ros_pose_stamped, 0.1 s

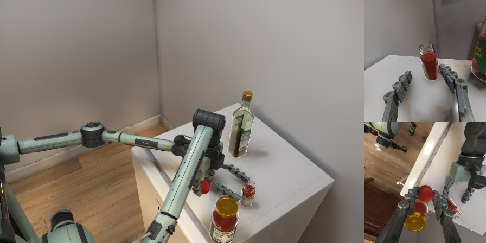R 620 -231 163, 0 0 -100, 96 29 0, 37. L 774 -238 44, 46 -83 -30, -87 -48 0, 72. Camera 317 -608 832, 39 64 -66, 85 -52 0
right_pose: {position: {x: 0.6197, y: -0.2314, z: 0.1629}, orientation: {x: -0.595, y: -0.803, z: 0.001, w: 0.000}}
right_gripper: {position: 0.0373}
left_pose: {position: {x: 0.7741, y: -0.2383, z: 0.0435}, orientation: {x: 0.695, y: -0.409, z: 0.509, w: 0.301}}
left_gripper: {position: 0.0722}

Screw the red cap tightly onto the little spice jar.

right_pose: {position: {x: 0.6201, y: -0.2313, z: 0.1627}, orientation: {x: -0.596, y: -0.803, z: 0.001, w: 0.001}}
right_gripper: {position: 0.0264}
left_pose: {position: {x: 0.7824, y: -0.2574, z: 0.0415}, orientation: {x: 0.696, y: -0.408, z: 0.509, w: 0.300}}
left_gripper: {position: 0.0322}
